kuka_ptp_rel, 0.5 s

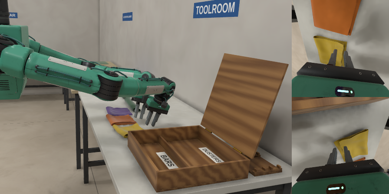R joints 74 12 -80 46 91 -92 -58, 714 -91 912, -29 16 -95, -96 -4 28, 24. L joints 68 8 -68 53 80 -95 -46, 686 27 913, -27 -19 -94, 96 4 -28, 23. Torso joints 706. Base. Camera 273 -1346 1378, 30 92 -24, 95 -30 4

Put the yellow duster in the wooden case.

R: PTP_REL {A1 1.94, A2 8.20, A3 1.26, A4 18.72, A5 -4.85, A6 5.68, A7 8.93}
R: GRIP(27.5)
L: PTP_REL {A1 2.16, A2 6.60, A3 -1.37, A4 16.85, A5 -3.63, A6 4.28, A7 8.49}
L: GRIP(27.7)
SET_torso({t1 -1.9})
